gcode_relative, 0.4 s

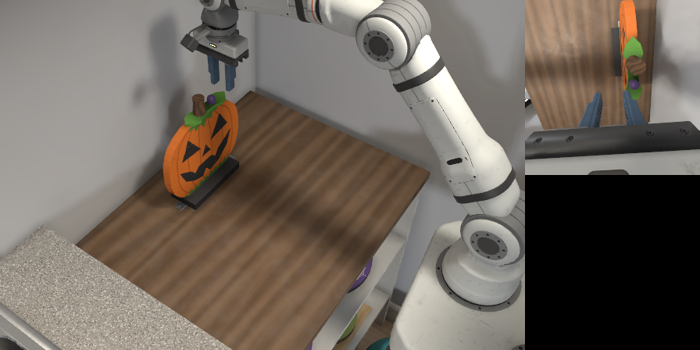R 693 -86 322, 0 0 -100, 99 -12 0, 30. Base. Camera 106 820 1168, 32 -60 -73, -88 -48 0

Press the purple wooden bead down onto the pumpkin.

G91 G1 X-69.2 Y36.1 Z9.3 A-0.3 B0.3 C0.0 S30.3
